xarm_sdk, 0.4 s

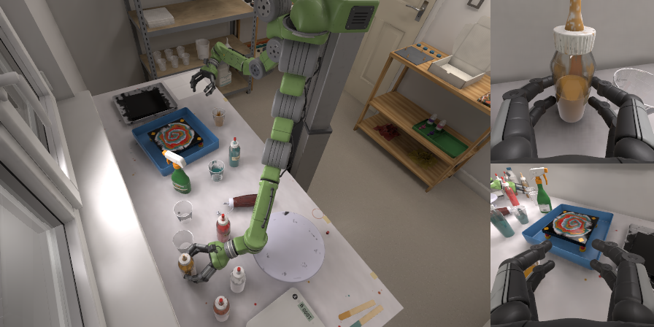R 401 -267 163, 48 77 -42, 85 -53 0, 60, tips 18 -38 147, 18 38 147, -18 38 147, -18 -38 147. L 483 613 60, 93 14 -35, 15 -99 0, 51, tips 19 34 146, 18 -34 147, -18 -34 146, -18 35 147. Base. Camera 381 953 1030, -13 -62 -77, -99 14 5
right.set_servo_cartesian([401.5, -267.1, 163.0, -179.8, -65.3, 57.6])
right.set_gripper_position(406)
right.move_thumb(18.4, -38.3, 146.8)
right.move_index(18.4, 38.0, 146.8)
right.move_middle(-18.4, 37.5, 146.6)
right.move_ring(-18.4, -38.0, 146.7)
left.set_servo_cartesian([482.8, 612.9, 60.4, 179.9, -69.8, 8.6])
left.set_gripper_position(347)
left.move_thumb(18.7, 33.8, 146.4)
left.move_index(18.4, -33.6, 146.6)
left.move_middle(-18.4, -34.5, 146.4)
left.move_ring(-18.4, 35.2, 147.0)
base.move(0.0, 0.0, 0.0)

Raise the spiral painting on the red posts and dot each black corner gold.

right.set_servo_cartesian([401.3, -267.2, 163.1, -179.9, -65.3, 57.6])
right.set_gripper_position(407)
right.move_thumb(18.4, -38.4, 146.8)
right.move_index(18.4, 37.3, 147.0)
right.move_middle(-18.4, 38.0, 147.2)
right.move_ring(-18.4, -38.3, 146.8)
left.set_servo_cartesian([480.5, 613.0, 62.2, 180.0, -69.8, 8.6])
left.set_gripper_position(432)
left.move_thumb(18.7, 40.2, 146.4)
left.move_index(18.4, -39.8, 146.6)
left.move_middle(-18.4, -40.0, 146.4)
left.move_ring(-18.4, 40.8, 147.0)
